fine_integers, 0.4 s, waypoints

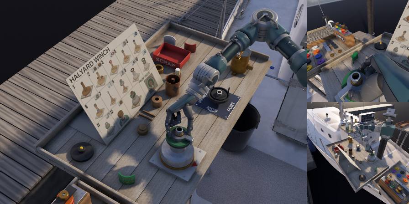R 533 -73 143, -9 70 -71, 99 13 1, 29, tips 15 16 124, 14 76 125, 7 45 62, -10 43 56, -22 42 51. Base. Camera 584 729 1094, 3 -70 -71, -100 -6 1
53293,-7341,14284,-16263,-18630,-6803,2925,1499,1593,12427,1404,7559,12503,668,4477,6247,-1004,4251,5592,-2202,4225,5080,0,0,0

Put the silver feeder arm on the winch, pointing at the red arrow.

53316,-7432,13912,-16237,-18687,-6743,1399,1631,3901,11939,1740,5176,11923,666,4479,6238,-1053,4203,5664,-2165,4226,5066,5,10,0
